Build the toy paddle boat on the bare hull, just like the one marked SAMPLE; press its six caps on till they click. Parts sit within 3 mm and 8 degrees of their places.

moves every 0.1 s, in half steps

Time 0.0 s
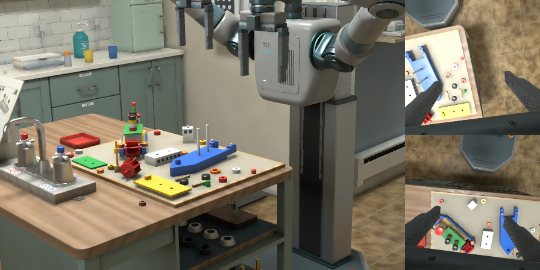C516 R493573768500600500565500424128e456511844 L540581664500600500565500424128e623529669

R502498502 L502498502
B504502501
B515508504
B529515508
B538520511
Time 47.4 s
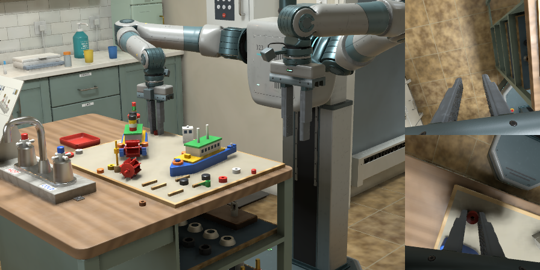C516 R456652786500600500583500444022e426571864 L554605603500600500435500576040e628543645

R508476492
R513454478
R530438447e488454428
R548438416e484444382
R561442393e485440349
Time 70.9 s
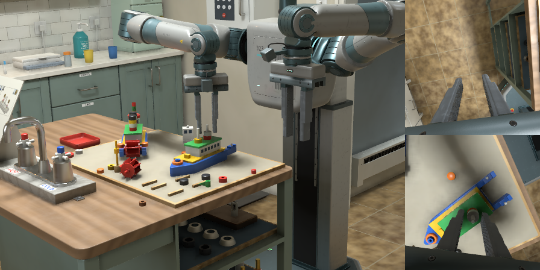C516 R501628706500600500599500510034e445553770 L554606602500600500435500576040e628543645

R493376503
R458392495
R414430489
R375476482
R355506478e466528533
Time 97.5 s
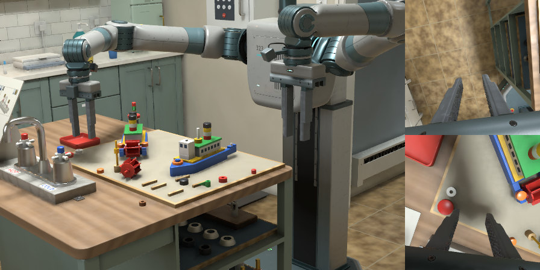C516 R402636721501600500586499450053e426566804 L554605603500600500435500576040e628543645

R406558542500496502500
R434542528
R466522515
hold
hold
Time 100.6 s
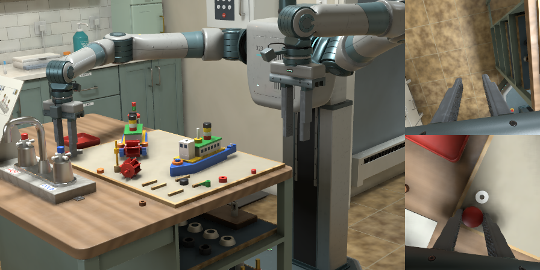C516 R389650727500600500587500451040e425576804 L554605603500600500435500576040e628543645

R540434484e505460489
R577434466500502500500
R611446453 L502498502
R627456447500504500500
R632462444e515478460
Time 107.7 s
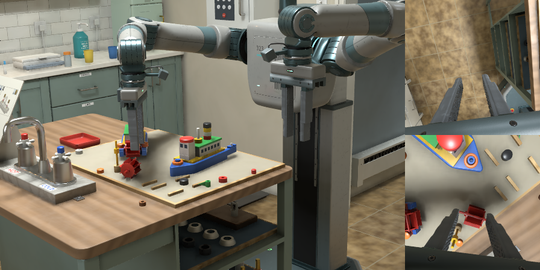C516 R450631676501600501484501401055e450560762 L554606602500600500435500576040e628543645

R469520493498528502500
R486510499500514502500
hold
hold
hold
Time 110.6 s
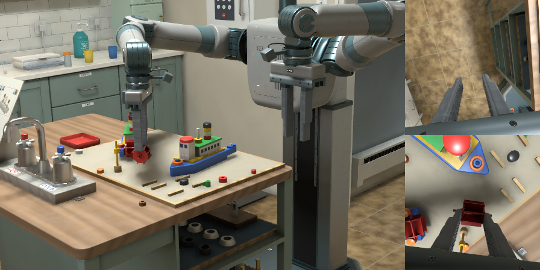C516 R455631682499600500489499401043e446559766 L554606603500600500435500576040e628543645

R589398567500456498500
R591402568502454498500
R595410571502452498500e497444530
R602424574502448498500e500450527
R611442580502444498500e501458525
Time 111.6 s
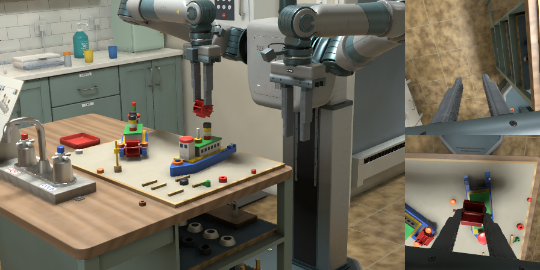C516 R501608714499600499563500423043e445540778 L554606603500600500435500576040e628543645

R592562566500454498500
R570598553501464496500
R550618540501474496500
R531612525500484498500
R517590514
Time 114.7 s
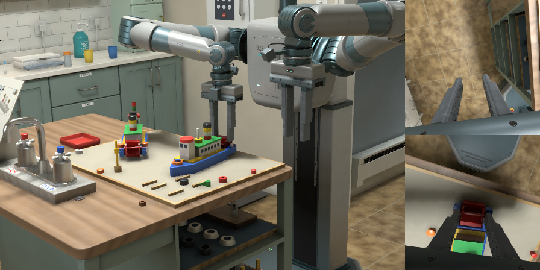C516 R513640722500600500579500439049e444559769 L554606602500600500435500576040e628543645

R498440502
R494402501
R486380499500498500500
R460376487500494500500
R430388474500488500500
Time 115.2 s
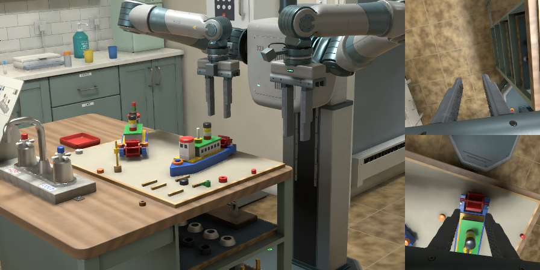C516 R511621721500600500580500440049e444547774 L554605602500600500435500576040e628543645

R404412464500484500500
R386438458500482500500
R375466453500482500500
R369488452500480500500e476524523
R367502452500480502500e480528516
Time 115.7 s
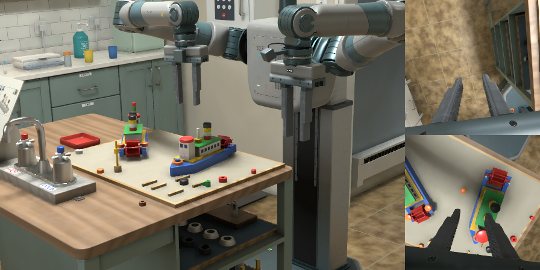C516 R485608711501600500588499452049e439547782 L554606602500600500435500576040e628543645

R365510451500480502500e486528507
R365514451499480504500
R364514449499478504500
R364514449497478503500
R364514449498478502500
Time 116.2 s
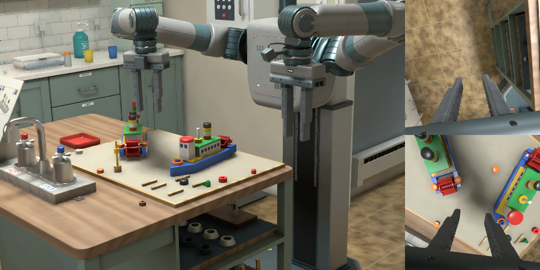C516 R459611701501600501594499465049e437553783 L554606602500600500435500576040e628543645

R366514449498480502500e512524466
R366514449499480504500e522518456
R366512447499480504500
R372522451499480504500
R402554463499484504500
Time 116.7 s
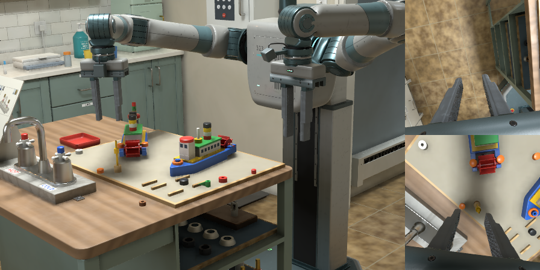C516 R428614689502600501598498481049e441558774 L554606602500600500435500576040e628543645

R433586477
R467596491
R486582497497498503500
R498550502e496526499
hold
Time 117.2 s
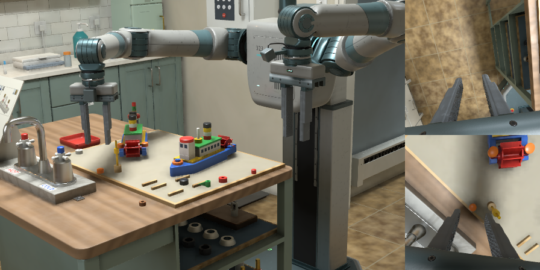C516 R422631687501600500599500484049e442568770 L554606603500600500435500576040e628543645

hold
hold
hold
R502514502500500500483
R504528501
R504542501
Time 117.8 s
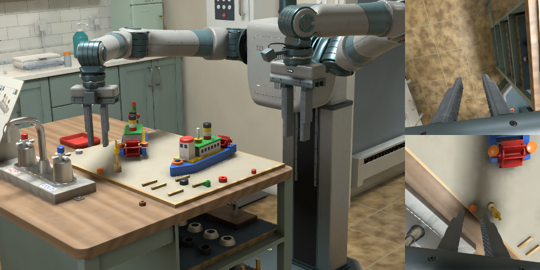C516 R422632687500600500599500484032e441568770 L554606602500600500435500576040e628543645

R502548502
R501568504
R501582504
R501578504
R502558502
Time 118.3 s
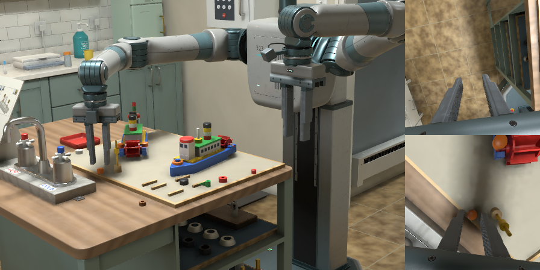C516 R422647687500600500599500484032e441577770 L554606602500600500435500576040e628543645

R502530502
hold
hold
hold
hold
R501500504500500500468
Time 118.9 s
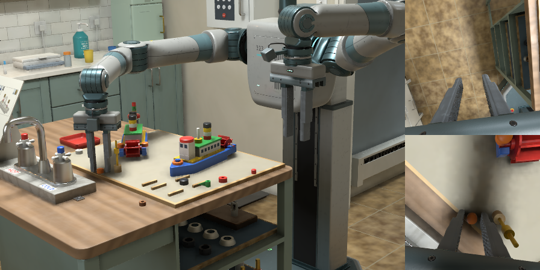C516 R422651687500600500599500484032e441579770 L554606602500600500435500576040e628543645

hold
R501498504
hold
R500482502e506488491 Le492502498
R500458502e508474494
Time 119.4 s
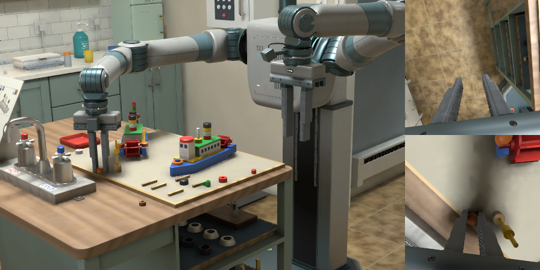C516 R422650687500600500599500484020e441579770 L554606602500600500435500576040e628543645

R503422503e507456497
R511388507500498500500e506442499
R518366512500494500500e505430505
R529360517500490500500e505426507
R553384528500480498500
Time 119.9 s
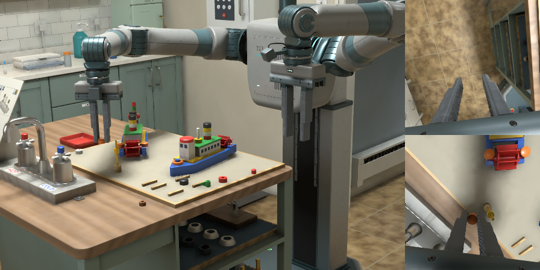C516 R425629688500600500599500487020e440566772 L554606603500600500435500576040e628543645

R584426544500470498500
R612470558500460498500
R626498567502454498500e472494551
R632508569502452498500
R634512569502452498500
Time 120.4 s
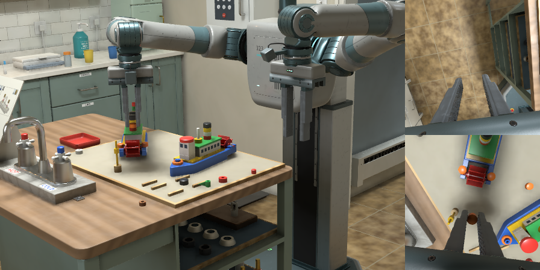C516 R449621699499600500598501518020e435560783 L554606603500600500435500576040e628543645

R635514567501452496500
R635514567501452496500e491510514
R632514569503452497500e497504503
R632514569502450498500e504502491
R633514567502450498500e508504481
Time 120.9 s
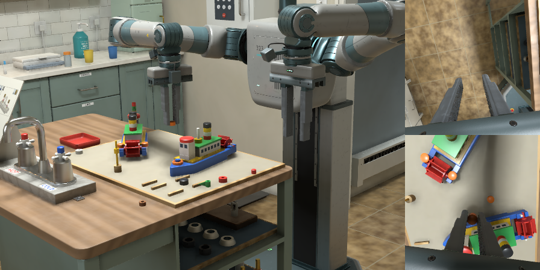C516 R477624713499600500586501551020e433560786 L554606603500600500435500576040e628543645

R635514567500452498500e512506474
R633518567501452496500e518508465
R631522566501454496500
R607534555502462498500
R568550534500476498500
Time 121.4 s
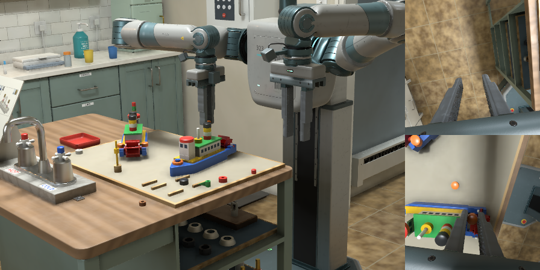C516 R501628725499600500567501574020e437561779 L554606602500600500435500576040e628543645

R531552515
R509536506
hold
hold
hold
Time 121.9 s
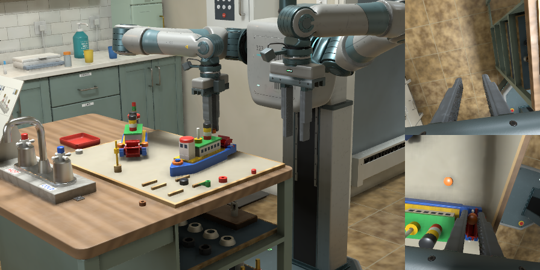C516 R505634726500600500563500577020e437566777 L554606603500600500435500576040e628543645

hold
hold
hold
R498500502
hold
hold
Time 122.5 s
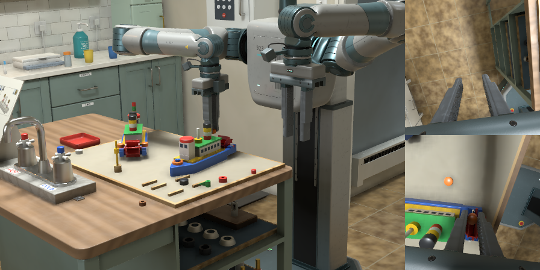C516 R505635726500600500563500577020e437566777 L554606602500600500435500576040e628543645

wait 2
R499498506
R494500509
R493502511
R496508509
R499512506
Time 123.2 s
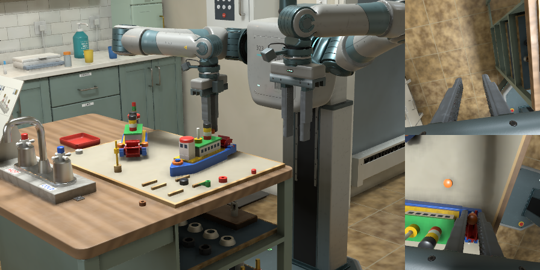C516 R504635727500600500563500577020e436566779 L554606602500600500435500576040e628543645

R500514502
R500512502
R500512502
R500512502
R500514502
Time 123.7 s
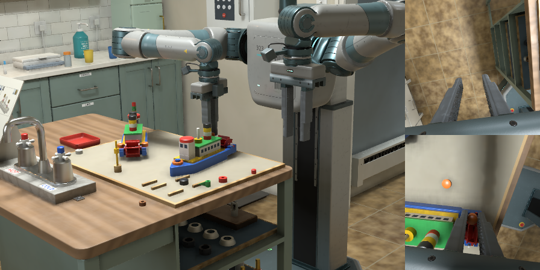C516 R504638727500600500563500577020e436569778 L554606602500600500435500576040e628543645

R502514502
R501514504
R501512504
R499512504
R500512502
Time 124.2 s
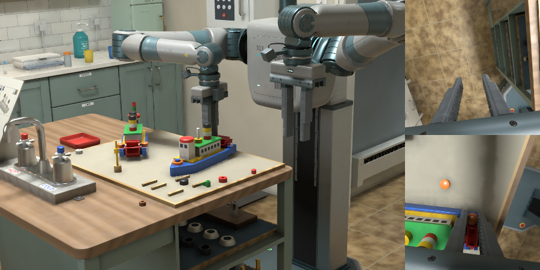C516 R504642727500600500563500577020e436571778 L554606602500600500435500576040e628543645

R500512502
R500514502
R500518502
R500522502
R500526502
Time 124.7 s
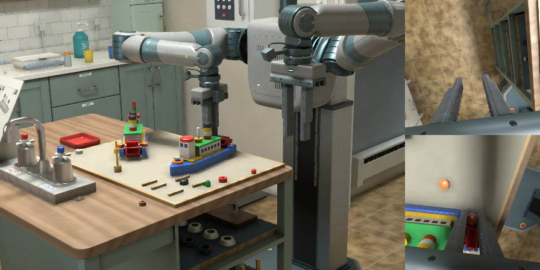C516 R504643727500600500563500577020e436572778 L554605603500600500435500576040e628543645

R498528502
R500500502
hold
hold
R500500502
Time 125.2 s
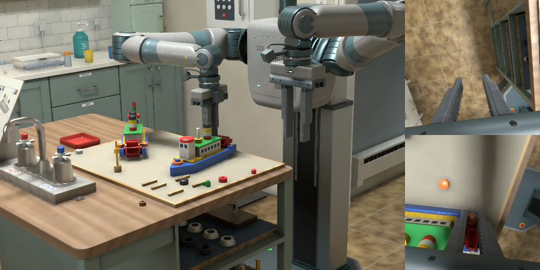C516 R504643727501600501563499577020e436572778 L554606602500600500435500576040e628543645

hold
hold
R500500502500500500512
hold
hold
